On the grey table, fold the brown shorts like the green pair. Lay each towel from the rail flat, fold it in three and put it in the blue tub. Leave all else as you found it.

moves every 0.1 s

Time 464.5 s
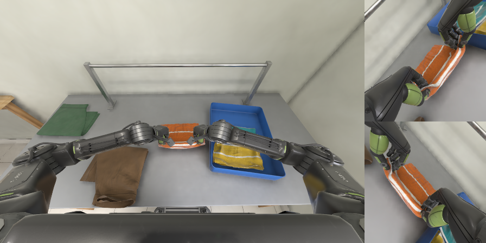C552 R519641327500600490467509594000t516545621i520558626m504554624r487552622l473554609e599595281 L475640326500600491465491407000t517455621i520442626m504444625r487448622l472446609e393593283 E500552

R499490521495500500500 L498491520495500500500
R499492521496500500500i500485494r500499500 L498493520495500500500
R498496521496500500500t502517492m501495498 L498495521495499500500
R498498521495500500500 L498498521495499500500
R498501522495500500500 L497501521495500500500
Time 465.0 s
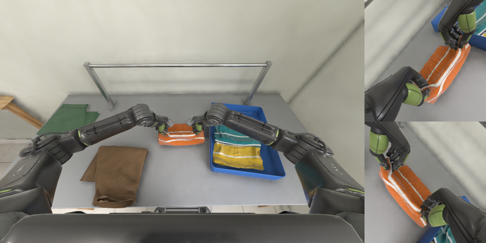C552 R518638339500598481467518592000t517545622i522558626m504554624r487551622l472553609e593592288 L474638338500598480466482408000t517455621i520442626m504444625r487449622l472446609e397589289 E500552

R499503522495500500500 L497503521495500500500
R498505521495500500500 L497505520495500500500
R498506521495500500500 L497506520495500500500
R499507520495500500500 L497507519495500500500
R499508519495501500500 L498508518495500500500
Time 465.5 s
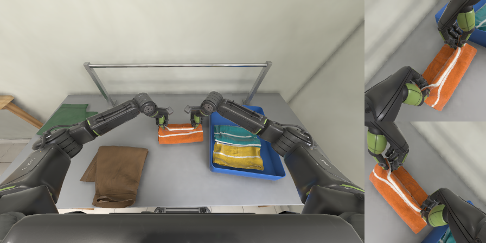C552 R517641350500595470466528590000t517545622i522558626m504554624r487551622l472553609e585591294 L472641349500595470465472411000t517455621i520442626m504444625r487449622l472446609e403588294 E500552

R499510517495501500500 L498510517496500500500
R499511516496500500500 L498511515496500500500
R499512514497500500500 L498513513497500501500
R500513511497500499500 L498513511497500501500
R500511508 L499510508
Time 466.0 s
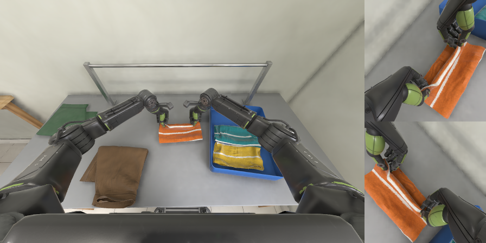C552 R517648359500592462467536587000t517545622i522558626m504554624r487551622l472553609e575591299 L472648357499593462465464413000t517455621i520442626m504444625r487449622l472446609e411589298 E500552

R500507505499500500500 L499507505499500500500
R500503502 L499503502
hold
hold
hold
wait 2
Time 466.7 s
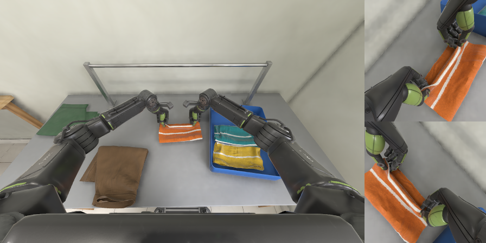C552 R517650361500592461467537587000t517545622i522558626m504554624r487551622l472553609e573591299 L471650359499592461465463414000t517455621i520442626m504444625r487449622l472446609e413590299 E500552

R501500499 L500501500499500500500
R501502500499500500500 L500502502
R500504502 L500504504499500500500
R499505502499500500500 L500506505
R500507502498500500500 L500507506498500500500
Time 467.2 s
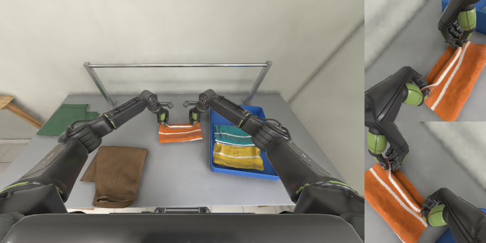C552 R517652361500591459467539586000t517545622i522558626m504554624r487551622l472553609e571591300 L471652361499591460465462414000t517455621i520442626m504444625r487449622l472446609e416590300 E500552

R500508503498500500500 L500507506
R500507504498500500500 L500506507498500500500
R501505503498500500500 L500506506497500500500
R500504501498500500500 L500504504
R500503500 L500502502499500501500
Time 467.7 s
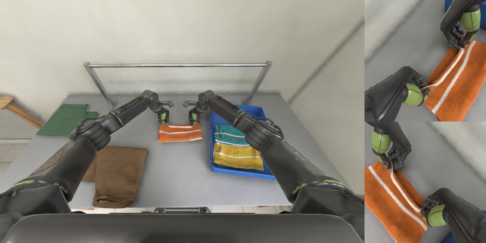C552 R517657363500589455467543584000t517545622i522558626m504554624r487551622l472553609e566591301 L471656364499589455465458416000t517455621i520442626m504444625r487449622l472446609e423590302 E500552

R500500500 L500500501
hold
hold
hold
R501499500t500514494i498486495m500496498r500501500l500501500 L500499500t501486494i500514495m500505498r500499500l500499500
R501499501t499503498i498493497m500501499r500505500l500505500 L500499501t500497499i501506498m500500499r500494500l500495500
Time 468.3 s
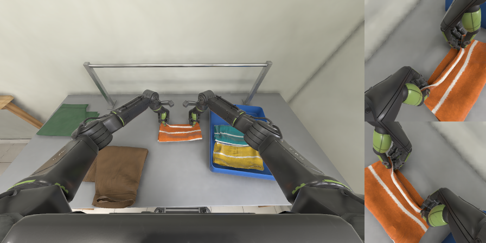C552 R517657364500589455467543584000t517545622i522558626m504554624r487551622l472553609e565591301 L471657365499589455466457417000t517455621i520442626m504443625r487448622l472446609e424590302 E500552

R500498502t498488502i499504499m500509501r500511500l500512500 L500498502t499512502i501496499m500493500r500489500l500488500
R500498502t498486503m500508501r500510500l500510500 L500498502501500500500t498514503i501496500m500494500r500490500l500493500
R500498502t499478503i500513500m500514501r500513500l500512500 L501498502t498521502i500488500m500489500r500488500l500492500
R500498501t500490501i500506500m500506500r500507500l500506500 L501498501t499511501i500493500m500495500r500494500l500494500
R500498501501500500500t500492500i500507500m500506500r500507500l500507500 L501498501t500507500i500494500m500494500r500493500l500491500
